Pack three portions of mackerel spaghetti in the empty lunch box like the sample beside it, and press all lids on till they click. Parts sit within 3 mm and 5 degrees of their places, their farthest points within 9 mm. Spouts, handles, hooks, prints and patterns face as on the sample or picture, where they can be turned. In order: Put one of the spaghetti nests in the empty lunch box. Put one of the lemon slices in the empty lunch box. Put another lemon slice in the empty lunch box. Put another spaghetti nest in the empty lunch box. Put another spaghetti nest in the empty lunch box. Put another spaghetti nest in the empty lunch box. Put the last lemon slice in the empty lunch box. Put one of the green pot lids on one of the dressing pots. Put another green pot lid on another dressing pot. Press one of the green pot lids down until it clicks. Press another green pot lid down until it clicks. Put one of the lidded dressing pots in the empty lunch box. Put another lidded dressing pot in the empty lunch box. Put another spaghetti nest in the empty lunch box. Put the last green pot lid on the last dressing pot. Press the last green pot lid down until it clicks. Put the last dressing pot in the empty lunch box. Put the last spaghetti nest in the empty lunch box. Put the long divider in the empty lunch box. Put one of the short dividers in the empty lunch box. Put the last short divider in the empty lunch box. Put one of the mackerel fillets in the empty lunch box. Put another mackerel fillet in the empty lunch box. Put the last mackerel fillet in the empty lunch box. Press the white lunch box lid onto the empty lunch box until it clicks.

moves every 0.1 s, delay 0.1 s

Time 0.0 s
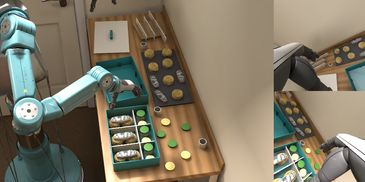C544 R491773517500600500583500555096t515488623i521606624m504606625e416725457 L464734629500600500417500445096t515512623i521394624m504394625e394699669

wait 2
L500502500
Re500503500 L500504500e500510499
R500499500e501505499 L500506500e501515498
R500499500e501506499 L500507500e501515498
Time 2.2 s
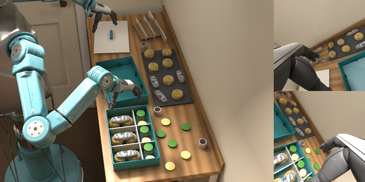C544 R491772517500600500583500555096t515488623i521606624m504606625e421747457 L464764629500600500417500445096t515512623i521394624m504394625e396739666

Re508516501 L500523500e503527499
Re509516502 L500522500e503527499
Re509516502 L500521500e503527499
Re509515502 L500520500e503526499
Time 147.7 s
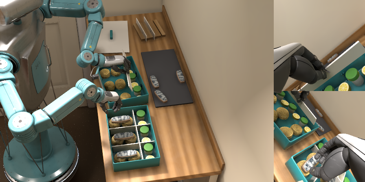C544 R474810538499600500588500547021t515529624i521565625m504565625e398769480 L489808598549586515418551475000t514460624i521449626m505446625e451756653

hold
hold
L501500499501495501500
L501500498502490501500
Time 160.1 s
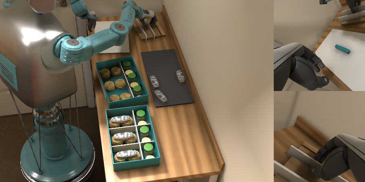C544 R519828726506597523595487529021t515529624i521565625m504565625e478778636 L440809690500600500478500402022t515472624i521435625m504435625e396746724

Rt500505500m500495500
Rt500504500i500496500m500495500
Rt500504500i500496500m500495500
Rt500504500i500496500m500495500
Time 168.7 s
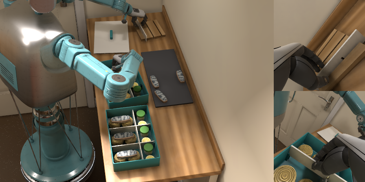C544 R475821614477597505468487594000t516540624i521552625m504552625e483759523 L506828725506597524405513470022t515472624i521435625m504435625e410765711

hold
hold
R502501500
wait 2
R502499500499500502500
R503498500499500503500
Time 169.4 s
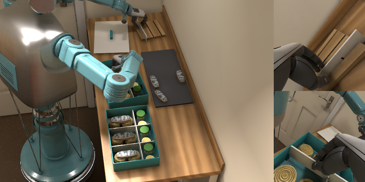C544 R475822614477597505468487594000t516540624i521552625m504552625e483759523 L506828725506597524405513470022t515472624i521435625m504435625e410765711

R503497501499500504500
R504496501499501504500
R503495500499501504500
R503495500
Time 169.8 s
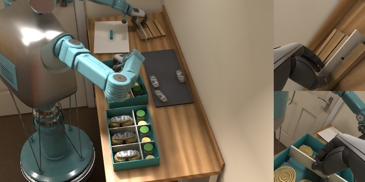C544 R476820614472596503468487594000t516540624i521552625m504552625e484760524 L506828725506597524406513470022t515472624i521435625m504435625e410765711

R502495500
R502494500
R502494500
R501495500
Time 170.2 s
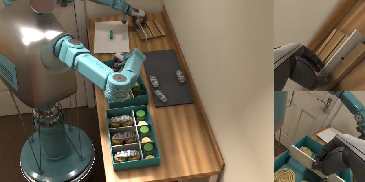C544 R476818614470595503469487594000t516540624i521552625m504552625e484759524 L506828725506597524405513470022t515472624i521435625m504435625e410765711

R500500500500500500500
R501502500
hold
R501500500
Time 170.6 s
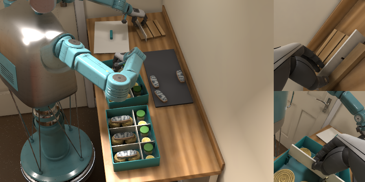C544 R476818614470595503469487594000t516540624i521552625m504552625e484759524 L506828725506597524405513470022t515472624i521435625m504435625e410765711

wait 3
R501499500
R500498500501500498500
R499497500501500497500
R499497499501500496500
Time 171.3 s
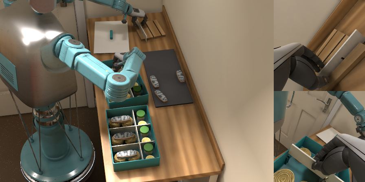C544 R476817614472596504468487594000t516540624i521552625m504551625e484759524 L507828725506597524405513470022t515472624i521435625m504435625e410765711

R499498499501501497500
R499498500501501498500
R499499500501500499500
hold
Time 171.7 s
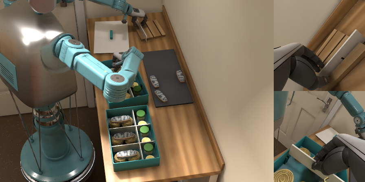C544 R476816614476597505469487594000t516540624i521552625m504551625e482758522 L507828725506597524405513470022t515472624i521435625m504435625e410765711

hold
R500500498504499501500
R501501495509499502500
R501502493514499503500t505547468i498470480m501477483
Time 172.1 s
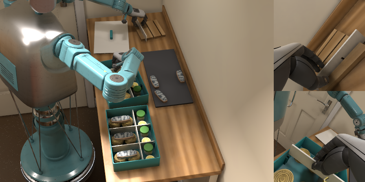C544 R476816614475596509468483593000t516540624i521552625m504551625e481758522 L507828725506597524405513470022t515472624i521435625m504435625e410765711

R501502493516499504500
R502502494514499504500
R502502495512499503500
R502501497509499502500
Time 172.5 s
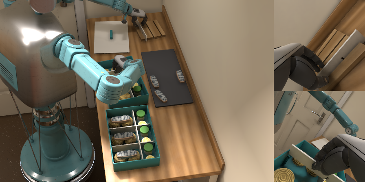C544 R476817612469591529468462587000t516540624i521552624m504551625e476757518 L507828725506597524405513470022t515472624i521435625m504435625e410765711

R501501498506499502500
hold
R500500499
hold
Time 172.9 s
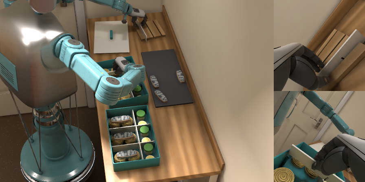C544 R476817611467588535468455583000t516540624i521552624m504551625e476757517 L507828725506597524405513470022t515472624i521435625m504435625e410765711

hold
hold
R500501499500500501500
R500503499
R500505499
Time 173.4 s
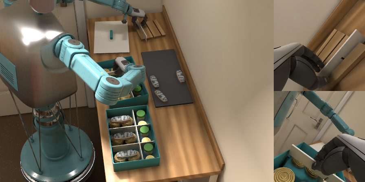C544 R476817611466587535469455583000t516540624i521552624m504551625e476757517 L507828725506597524405513470022t515472624i521435625m504435625e410765711

R500506500
R500506500
R500505500
R500504501499500499500
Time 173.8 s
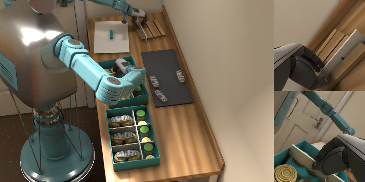C544 R476820610466587535469455583000t516540624i521552624m504551625e476758518 L507828725506597524405513470022t515472624i521435625m504435625e410765711

R499502502493500498500
R498501504487500497500
R498499506483500496500
R498498506482500495500
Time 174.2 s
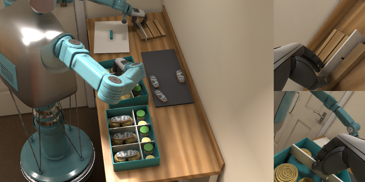C544 R476821611469592523467467588000t516540624i521552624m504551625e478757519 L507828725506597524405513470022t515472624i521435625m504435625e410765711

R498499507482500494500
R498500507483500495500
R499502505490500497500
R500503502
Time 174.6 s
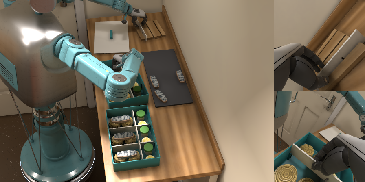C544 R475821613476597500465492593000t516540624i521552624m504551624e484759524 L507828725506597524405513470022t515472624i521435625m504435625e410765711

R500503501
R499502501
hold
R500501500
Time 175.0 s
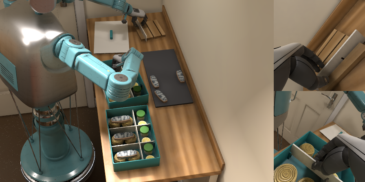C544 R475822614477597499465493594000t516540624i521552624m504551624e485760525 L507828725506597524405513470022t515472624i521435625m504435625e410765711

hold
hold
R500499500
R500497500
R500495500499500501500
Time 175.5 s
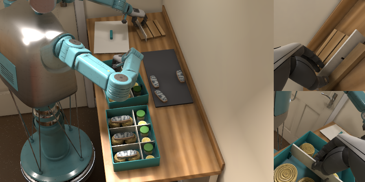C544 R475822614477597499465493594000t516540624i521552624m504551624e485760525 L507828725506597524405513470022t515472624i521435625m504435625e410765711

R500494501
R501494501
R500495500
R500497500
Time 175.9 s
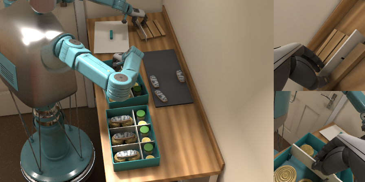C544 R475820614476597498466493594000t516540624i521552624m504551624e485760525 L507828725506597524405513470022t515472624i521435625m504435625e410765711

hold
hold
R500499500
R500497500
R500496500500500501500
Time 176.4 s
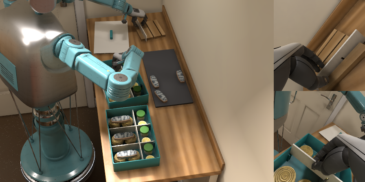C544 R476819614476597498466493594000t516540624i521552624m504551624e485760525 L507828725506597524405513470022t515472624i521435625m504435625e410765711

R500495500
R500495500
hold
hold
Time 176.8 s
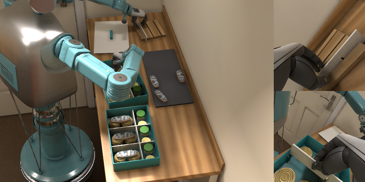C544 R475817614475597498466493594000t516540624i521552624m504551624e485759525 L507828725506597524405513470022t515472624i521435625m504435625e410765711

hold
R501500498505500501500
R501501496511499502500
R501501494515498503500
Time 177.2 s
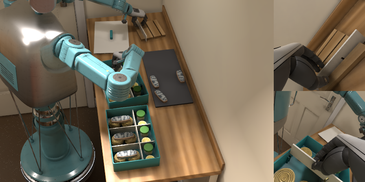C544 R476817614474597501466490593000t516540624i521552624m504551624e484759524 L507828725506597524405513470022t515472624i521435625m504435625e410765711

R502502493517498504500
R503502494516498504500
R502502495513498503500
R501501497510499503500
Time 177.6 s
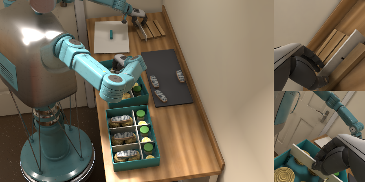C544 R476817612469592522464467588000t516540624i521552624m504551624e479757520 L507828725506597524405513470022t515472624i521435625m504435625e410765711

R501501498507499502500
hold
hold
hold
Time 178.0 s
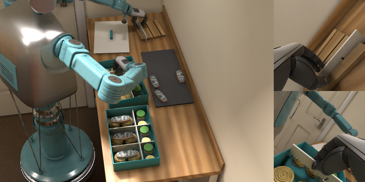C544 R477817611466589531464457583000t516540624i521552624m504551624e478757519 L507828725506597524405513470022t515472624i521435625m504435625e410765711

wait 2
R499502500
R499505499
R500506499t504547469i498470481m501478485
R500506500
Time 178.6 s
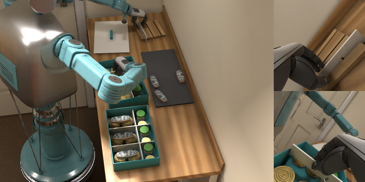C544 R476818611466589531464457583000t516540624i521552624m504551624e478757519 L507828725506597524405513470022t515472624i521435625m504435625e410765711

R500505501
R500504501499500500500
R499502502493500498500
R499499504487500496500
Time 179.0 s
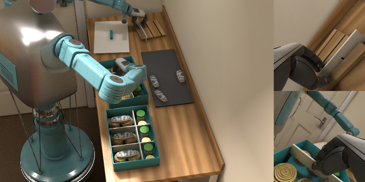C544 R476821611466589531464458583000t516540624i521552624m504551625e479758520 L507828725506597524405513470022t515472624i521435625m504435625e410765711

R498498505484500495500
R498499506482500495500
R498500506482500495500
R499501506483500495500
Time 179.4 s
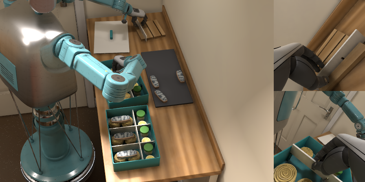C544 R476821613472595510462479590000t516540624i521552624m504551625e483759523 L506828725506597524405513470022t515472624i521435625m504435625e410765711

R500502505489500497500
R500503502
R500503500
R499503500
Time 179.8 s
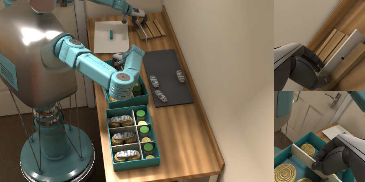C544 R475821614476597494461496592000t516540624i521552624m504551625e487762527 L507828725506597524405513470022t515472624i521435625m504435625e410765711

hold
hold
hold
R500501500
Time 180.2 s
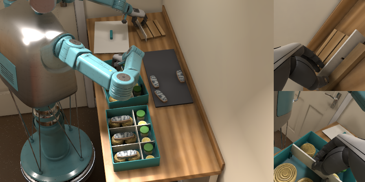C544 R475822614476597494461496592000t516540624i521552624m504551625e487762527 L507828725506597524405513470022t515472624i521435625m504435625e410765711

R499503500
R499503500
R499502500
hold
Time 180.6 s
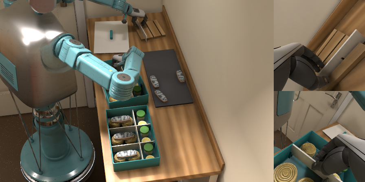C544 R475823614476597494461496592000t516540624i521552624m504551624e488762528 L507828725506597524405513470022t515472624i521435625m504435625e410765711

R501501500
R502501500
hold
hold
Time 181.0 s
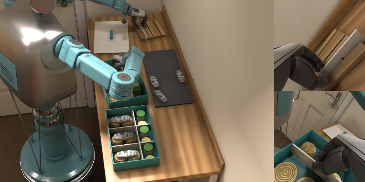C544 R475824614476597494461496592000t516540624i521552624m504551624e488762528 L506828725506597524405513470022t515472624i521435625m504435625e410765711

R499501500
hold
R498501499
R499502500
R501503500
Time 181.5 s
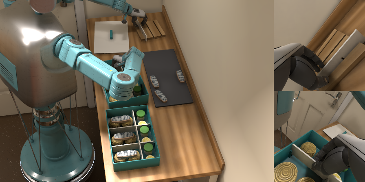C544 R475824614476597494461496592000t516540624i521552624m504551624e488762528 L507828725506597524405513470022t515472624i521435625m504435625e410765711

R501504500
R500506500
R500507500
R500506499
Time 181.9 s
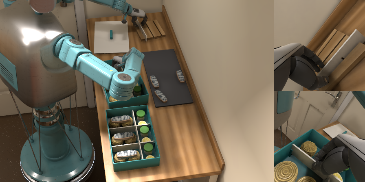C544 R475826615476597494461496592000t516540624i521552624m504551624e488763528 L506828725506597524405513470022t515472624i521435625m504435625e410765711

hold
R501502499
hold
hold
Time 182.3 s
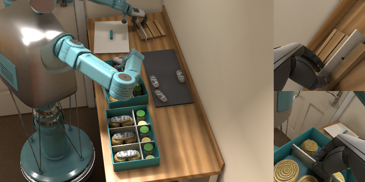C544 R475827615476597494461496592000t516540624i521552624m504551624e488763528 L506828725506597524405513470022t515472624i521435625m504435625e410765711

Rt501538479i498477487m501483489 Lt500498500i500501500m500502500
R500501499t500514495i500492497m500494497 Lt500496500i500504500m500504500
R500502499t500499500i500501500m500501500 Lm500504500
Rt500499500 Lt500497500i500504500m500505500
R500499500t500498499i499501499m501501499 Lt500497500i500504500m500505500
R500495500t500498499i500501499m500501499 Li500504500m500505500
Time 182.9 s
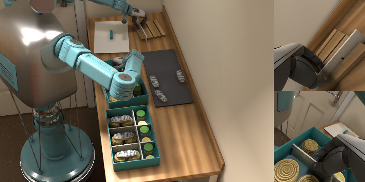C544 R475828614476597494461496592001t516538625i521555625m504553625e488763528 L507828725506597524405513470014t515468624i521438625m504439625e410765711

R500489500t500494500i500505500m500505500 Lt500497500i500504500m500505500
R502486500t499489500i500513500m500513500 L500499500t500497500i500504500m500505500
R507487501503502498500t499486500i500518500m500517500 L500493500t500497500i500504500m500505500
R514488502506504497500t499484500i500519500m500518500 L500486500t500497500i500504500m500504500
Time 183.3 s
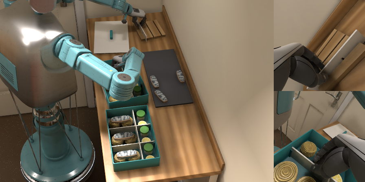C544 R475824614476597494461496592011t516533624i521560625m504558625e488762528 L507828725506597524405513470006t515465624i521443625m504445625e410765711

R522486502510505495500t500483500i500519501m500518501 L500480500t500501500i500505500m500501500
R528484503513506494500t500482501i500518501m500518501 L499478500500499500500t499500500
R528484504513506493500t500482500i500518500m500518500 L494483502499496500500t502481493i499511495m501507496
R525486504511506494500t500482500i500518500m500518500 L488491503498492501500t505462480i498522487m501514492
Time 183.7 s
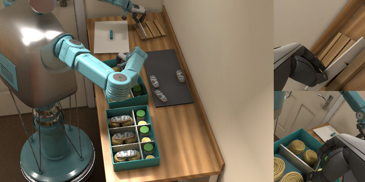C544 R484818616483598509467485593054t515513624i521584626m504581626e484759524 L506820725506597524406513470003t515465624i522448626m504447626e409761713

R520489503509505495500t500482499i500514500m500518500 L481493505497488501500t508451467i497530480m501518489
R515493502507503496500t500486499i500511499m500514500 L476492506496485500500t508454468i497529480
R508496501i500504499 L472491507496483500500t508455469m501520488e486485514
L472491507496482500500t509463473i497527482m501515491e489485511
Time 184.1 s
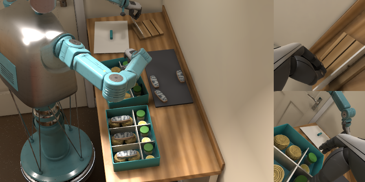C544 R494813618492597524472475593096t515491624i521603625m504602626e481757521 L499817727502598521412511454000t514453620i521452623m504452623e405757718

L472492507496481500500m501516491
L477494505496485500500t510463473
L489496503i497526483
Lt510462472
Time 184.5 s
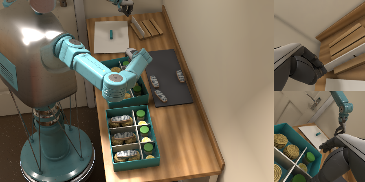C544 R494813618492597524472474592096t515489623i521605624m504605625e481757521 L487813729498599515426509433000t513452620i521454622m504452624e400752722

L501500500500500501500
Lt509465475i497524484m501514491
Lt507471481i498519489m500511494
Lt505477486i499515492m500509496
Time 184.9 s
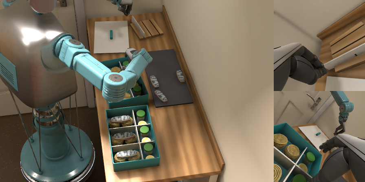C544 R494813618492597524472474592096t515489623i521605624m504605625e481757521 L487813729497599514427508432000t513452620i521454623m504452624e400752722

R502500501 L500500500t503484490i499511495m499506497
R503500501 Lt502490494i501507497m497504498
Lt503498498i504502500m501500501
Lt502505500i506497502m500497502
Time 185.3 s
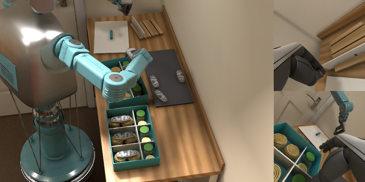C544 R495813618492597524472474592096t515489623i521605624m504605625e481757521 L487813729497599514427508432000t510454620i518452624m502451624e400752722

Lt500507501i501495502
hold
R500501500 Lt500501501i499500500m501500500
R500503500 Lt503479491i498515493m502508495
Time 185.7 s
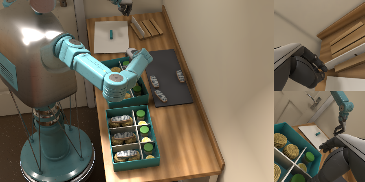C544 R495813618492597524472474592096t515489623i521605624m504605625e481757521 L487813729497599514427508432000t512459620i524448626m502449626e400752722

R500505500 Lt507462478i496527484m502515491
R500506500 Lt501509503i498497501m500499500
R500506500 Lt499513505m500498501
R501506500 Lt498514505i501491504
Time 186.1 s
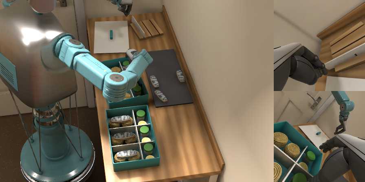C544 R495815618492597524472474592096t515489623i521605624m504605625e481757522 L487813729497599514427508432000t515447617i522456622m505450625e400752722

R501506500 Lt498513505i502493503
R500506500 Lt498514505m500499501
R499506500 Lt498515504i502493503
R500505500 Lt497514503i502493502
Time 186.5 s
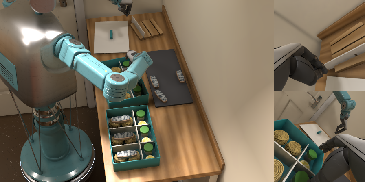C544 R495817618492597524472474592096t515489623i521605624m504605625e482758522 L487813729497599514427508432000t514450618i523453624m503449625e400752722

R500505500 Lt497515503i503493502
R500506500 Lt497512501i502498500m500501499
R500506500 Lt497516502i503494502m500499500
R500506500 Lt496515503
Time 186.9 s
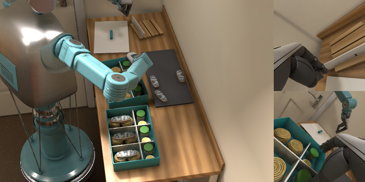C544 R495820618492597524472474592096t515489623i521605624m504605625e482758523 L487813729497599514427508432000t514452617i523454624m503451625e400752722

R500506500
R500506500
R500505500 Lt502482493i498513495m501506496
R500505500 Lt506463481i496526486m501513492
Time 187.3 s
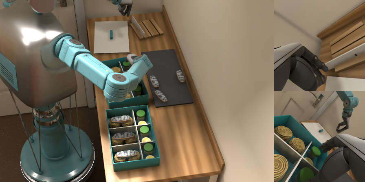C544 R495822618492597524472474592096t515489623i521605624m504605625e483759523 L487813729497599514427508432002t510466619i526448626m503450625e400752722

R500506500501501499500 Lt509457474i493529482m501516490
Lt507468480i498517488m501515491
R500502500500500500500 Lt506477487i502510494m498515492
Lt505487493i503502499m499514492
